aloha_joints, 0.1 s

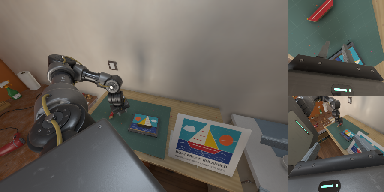R joints 133 51 -124 144 -2 13 -77, 323 -60 1399, -9 91 -41, 100 9 0, 110. L joints 97 83 -123 130 -68 -32 28, 327 515 1039, 19 19 -96, 95 -27 14, 41. Torso joints 929. Base. Camera 106 61 1631, 51 54 -67, 73 -69 0
[1.685, 1.457, -2.153, 2.266, -1.183, -0.561, 0.484, 0.37, 2.327, 0.885, -2.163, 2.508, -0.027, 0.234, -1.352, 1.00, 0.929, 0.000, 0.000, 0.000]

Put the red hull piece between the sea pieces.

[1.696, 1.551, -2.117, 2.112, -1.190, -0.425, -0.032, 0.37, 2.326, 0.884, -2.164, 2.506, -0.027, 0.235, -1.354, 1.00, 0.929, 0.000, 0.000, 0.000]
